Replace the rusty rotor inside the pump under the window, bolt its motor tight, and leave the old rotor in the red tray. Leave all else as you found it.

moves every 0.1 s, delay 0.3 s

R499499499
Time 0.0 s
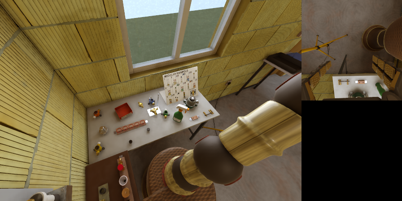C551 R648675317499600500407499463132e577538282

hold
R498499499 B500499500
R496498498 B499497500
R494498498 B498495500
R494498498 B498494500
R493499498 B498493500
R490499499 B497492500
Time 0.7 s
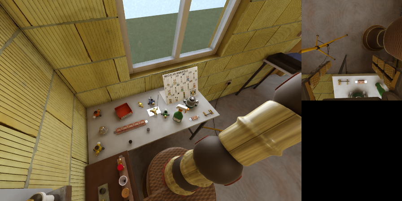C551 R647675317499600499407499463132e576538282

R488498499 B497490500
R488498498 B497489500
R487498498 B496488500
R485499498 B495487500
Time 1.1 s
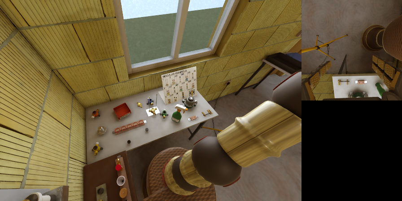C551 R643676317499600499407499463132e574537281

R485498497 B495486500
R484499497 B496485500
R483499498 B495484500
R482498498 B495484499
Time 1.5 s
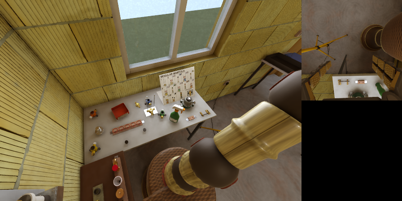C551 R639675317499600499407499463132e570536281

R482499497 B495484499
R482498497 B495483500
R481499497 B494483500
R482498498 B494483500
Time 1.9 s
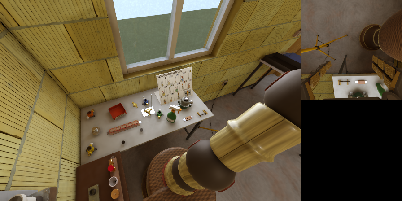C551 R632675316499600499407499463132e565535279

R482499497 B495483500
R482498498 B495483500
R482499498 B495483500
R483499498 B495484500
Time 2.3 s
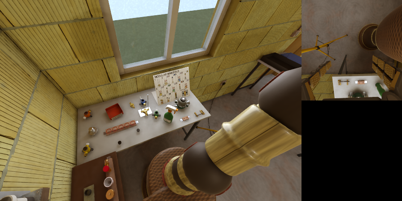C551 R625675316499600499407499463132e561533277

R483499497 B495484500
R484498497 B495485500
R485498497 B495486500
R486499498 B496487500
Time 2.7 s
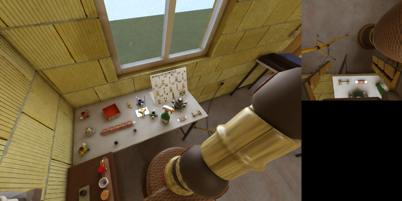C551 R618676315499600499407499463132e556532275

R486499498 B496488500
R488498498 B497489500
R490498498 B497490500
R491499498 B497492499
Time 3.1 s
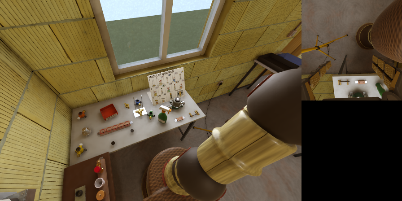C551 R612676315499600499407499463132e552531274

R492499498 B497493499
R493499498 B498494500
R495498499 B499495501
R497499499
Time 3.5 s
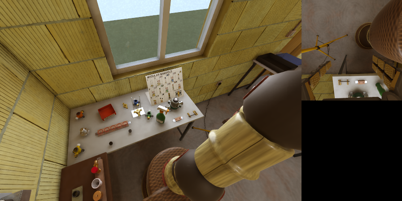C551 R608676314499600499407499463132e550531272

hold
hold
hold
hold
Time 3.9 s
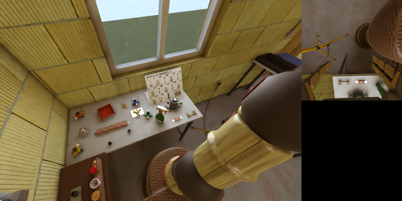C551 R607676314499600499407499463132e549531272

hold
R499500506500495500460
R498502515500490501460
R496505528500483502460
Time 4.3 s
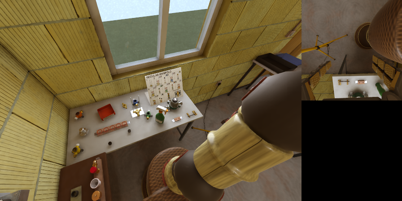C551 R607675314499600499407499463132e549531272

R496507538500477503500
R495508547500471503500
R495509551501468504460
R494510553502467504460
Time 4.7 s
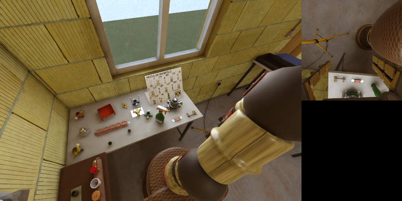C551 R606677323498600498415497447131e552532276

R494510553502467504460
R494509553503467504460
R494509553503467505460
R494509553503467505460
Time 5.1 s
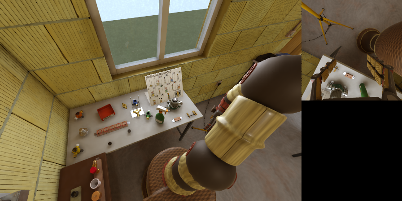C551 R604682346493600496452493413096e563537293

R495510553504468505460
R495514551504469505460
R495519546504471505465
R496527538504476504500
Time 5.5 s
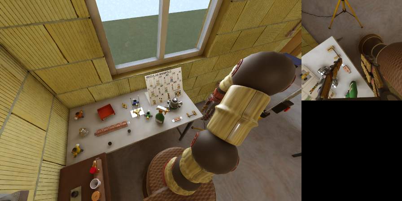C551 R602686365489599494491493401064e567543305

R497534529504482503500
R498539517503489502500
R499539508502494500500
R500531502
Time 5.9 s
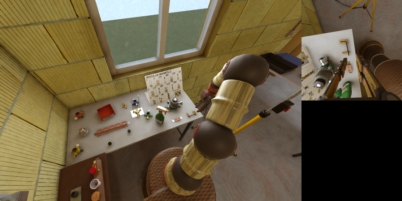C552 R600696382485599493528497404027e572553320

R500521499
R500510498
R500503498501500500500
hold
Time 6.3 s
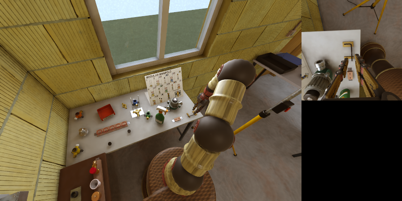C552 R600711386484598493536499407024e576563329

hold
hold
hold
R499497498
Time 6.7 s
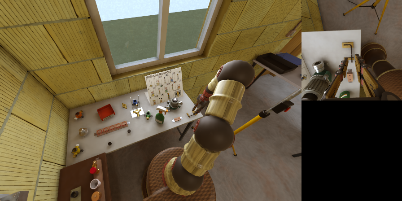C552 R600713386484599494536500407024e577565330

R499496498
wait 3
R500505499500500500492
R500512499
R500521499
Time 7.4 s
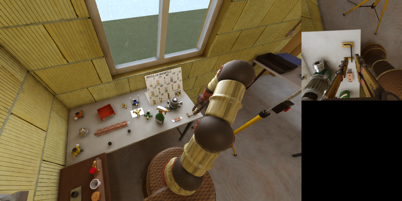C552 R600712386484599494536500407024e577564330

R501525500
R501525499501500499500
R500521499
R499515499
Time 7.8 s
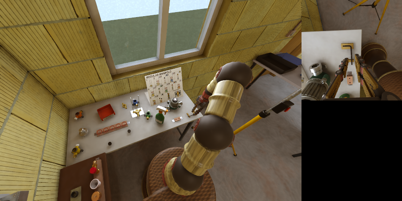C552 R600719386484598493536499407021e578568332

R499510499
R500504499
hold
hold
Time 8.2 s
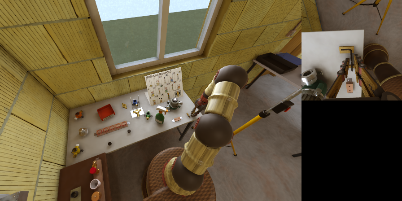C552 R600728386485599494536500407016e580574335

hold
R500498499500500500484
hold
hold
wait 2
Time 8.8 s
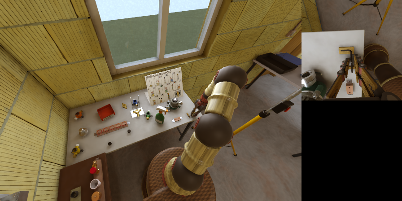C552 R600728386485599494536500407016e580575336

hold
hold
hold
hold
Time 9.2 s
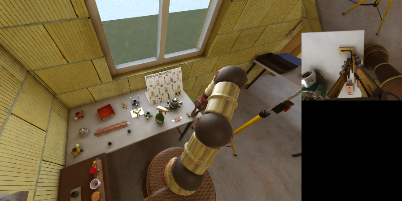C552 R601728386485599494536500407006e580575336

hold
hold
hold
R499491499
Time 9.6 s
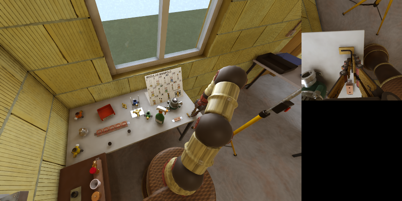C552 R600728386485599494536500407005e580575336

R499481498
R500470497501499497500
R500466493501498493500
R501471487502496486500
R501479482503494479500
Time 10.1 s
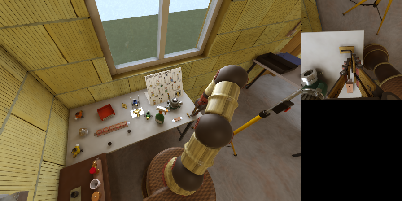C552 R600726386485599494536500407005e579572334

R499486481504493476500
R497488483505493476500
R495489485506493478500
R493490487507492479500
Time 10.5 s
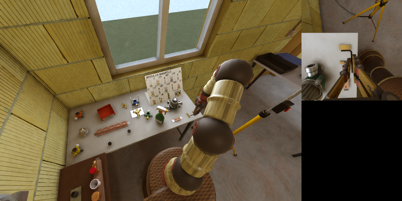C552 R601715382503600497540496409005e571561327

R490491487508492480500
R487492488509492480500
R485493489511492480500
R481494491513491480500
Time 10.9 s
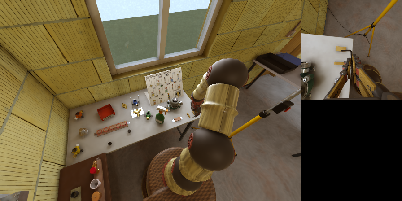C552 R600710375536593508548489413005e555557314

R478495493514490480500e475522471
R474496495515489481500
R472498498516489483500e481519497
R470498500518489485500e482520510
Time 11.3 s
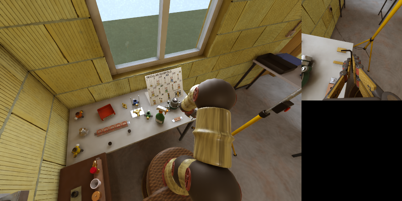C551 R595708372556579524554487417005e546564301

R468500502519489486500
R466503503519489487500e477533526
R465502504519489488500e473535538
R466505505518489489500
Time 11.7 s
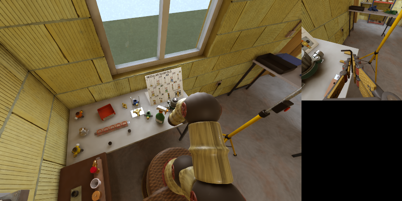C551 R584707372568555549563491423005e538572299

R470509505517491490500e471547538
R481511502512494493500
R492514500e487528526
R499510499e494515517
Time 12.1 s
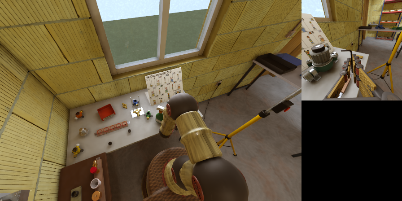C551 R570708374566528570574498432005e528586309

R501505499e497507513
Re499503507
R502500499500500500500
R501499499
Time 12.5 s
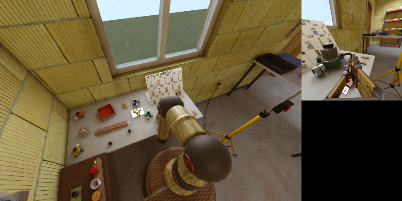C551 R565713374563516576577500436000e522597319

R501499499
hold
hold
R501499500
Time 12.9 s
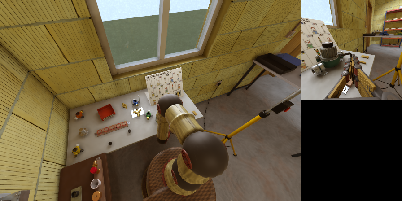C551 R565714374563516576577500436000e522598321

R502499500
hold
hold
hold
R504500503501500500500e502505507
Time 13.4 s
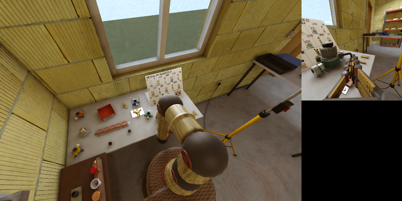C551 R565714375563516576577500436000e522599321

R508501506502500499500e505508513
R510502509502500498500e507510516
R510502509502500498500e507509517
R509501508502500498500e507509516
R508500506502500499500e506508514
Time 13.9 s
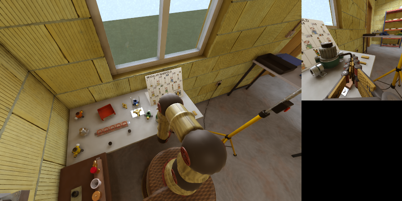C551 R566714376563515576577500436000e523600324

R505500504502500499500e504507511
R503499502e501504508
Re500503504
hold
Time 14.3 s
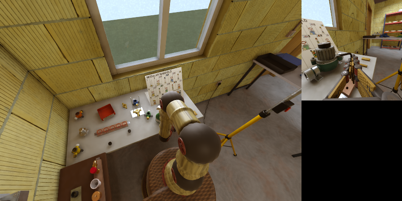C552 R570715379563511577577500436000e526603329

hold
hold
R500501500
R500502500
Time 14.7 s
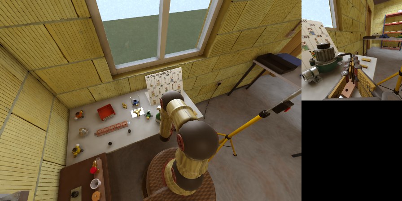C551 R571716380563510577577500436000e526604331

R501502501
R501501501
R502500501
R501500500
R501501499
